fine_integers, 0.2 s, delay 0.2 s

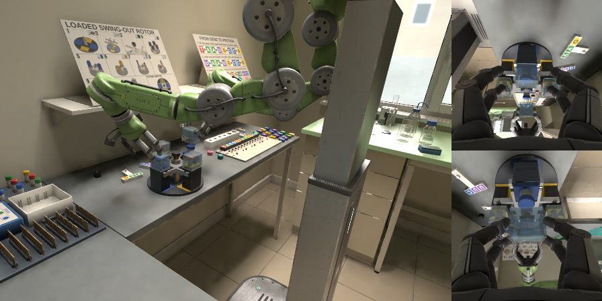R 451 31 197, 0 65 -76, -100 -1 0, 52, tips 18 -34 146, 18 35 146, -18 35 146, -18 -34 146. L 448 264 172, 0 -51 -86, 100 -1 1, 77, tips 18 47 146, 18 -46 146, -18 -47 147, -18 47 146. Base. Camera -255 838 527, 52 -78 -35, -82 -58 7
45112,3138,19668,-18233,18007,6675,5232,1839,-3367,14611,1842,3465,14619,-1842,3484,14609,-1842,-3356,14595,44826,26395,17185,19265,19136,-5193,7714,1849,4695,14613,1842,-4619,14608,-1842,-4662,14678,-1842,4720,14622,0,0,0

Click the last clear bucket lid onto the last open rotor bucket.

45076,2895,16698,-18127,18103,6758,3742,1792,-1041,13917,1642,-34,13519,-2042,-16,13509,-2042,-56,13495,44839,26399,17196,19265,19131,-5174,7803,1845,4683,14607,1842,-4584,14608,-1842,-4652,14686,-1842,4773,14616,2,-10,1
